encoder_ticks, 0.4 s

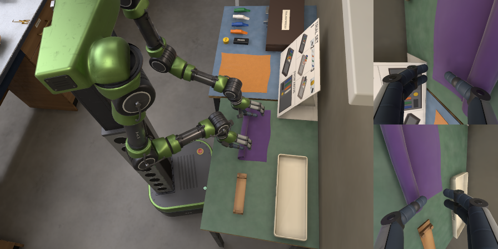R joints -22 -19 100 -3 -77 42, 414 -162 894, 67 -23 -71, 67 -23 71, 31, tips 0 -26 146, 12 23 147, -12 23 147. L joints -27 0 77 -1 -67 9, 515 17 866, 71 -24 -66, -62 21 -75, 31, tips 0 25 146, 12 -23 146, -12 -23 147. Torso joints 817. Base. Camera 306 -734 2207, -10 49 -87, 98 -10 -17
1797,1836,3183,2012,1171,2521,31,0,-26,146,12,23,147,-12,23,147,1737,2043,2921,2032,1281,2151,31,0,25,146,12,-23,146,-12,-23,147,817,0,0,2048

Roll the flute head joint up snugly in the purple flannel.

1865,1840,3210,2039,1110,2446,30,0,-25,146,12,23,147,-12,23,147,1737,2069,2906,2031,1273,2152,33,0,27,146,12,-23,146,-12,-23,147,817,0,0,2048
